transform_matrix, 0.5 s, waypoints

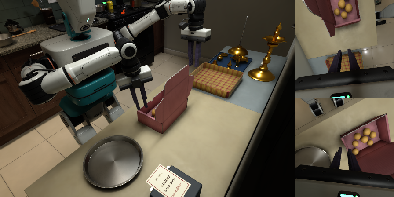R 481 -15 126, 7 12 -99, 50 85 14, 22. L 514 328 194, 8 -3 -100, -100 2 -8, 23. Camera 923 -416 613, -56 56 -60, 73 68 -5
right matrix: -0.860 0.504 0.072 0.481 0.510 0.852 0.117 -0.015 -0.002 0.137 -0.991 0.126; gripper: 0.022
left matrix: -0.024 -0.997 0.079 0.514 -0.999 0.022 -0.029 0.328 0.027 -0.079 -0.996 0.194; gripper: 0.023

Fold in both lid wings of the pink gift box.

right matrix: -0.522 0.853 -0.018 0.521 0.823 0.510 0.250 -0.061 0.223 0.115 -0.968 0.139
left matrix: 0.028 -0.999 0.041 0.535 -0.999 -0.029 -0.017 0.307 0.019 -0.041 -0.999 0.181
